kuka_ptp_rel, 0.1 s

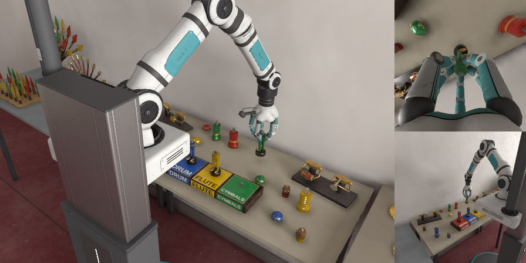R joints 16 43 100 0 37 -16, 586 -150 130, 0 0 -100, 100 -1 0, 26, tips 0 -19 146, 18 -6 146, 13 17 147, -13 19 146, -17 -6 147. Torso joints 743. Base. Camera -527 -656 905, 67 51 -53, 60 -80 0

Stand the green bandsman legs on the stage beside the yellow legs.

PTP_REL {A1 0.91, A2 -2.79, A3 3.55, A4 0.12, A5 -0.89, A6 -10.56}
GRIP(11.2)
SET_thumb({thumb_x 0.0, thumb_y 1.0, thumb_z -1.0})
SET_index({index_x -2.0, index_y 0.0, index_z -1.0})
SET_middle({middle_x -1.0, middle_y -2.0, middle_z -1.0})
SET_ring({ring_x 1.0, ring_y -1.0, ring_z -1.0})
SET_little({little_x 1.0, little_y 1.0, little_z -1.0})
